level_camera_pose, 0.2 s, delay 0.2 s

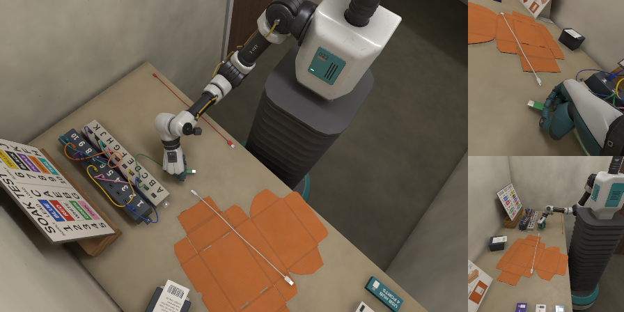R -61 1207 453, 24 97 -1, -2 0 -100, 0, tips 18 38 106, 19 53 107, 7 44 66, -10 41 60, -21 40 54. Base. Camera 2041, 10 91 40, 99 -11 0
R485802363524597499498500400000t500500500i500500500m500500500r500500500l500500500 B500500500

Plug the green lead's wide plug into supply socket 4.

R485792363524597499498500400000t500502498i500498499l501500500
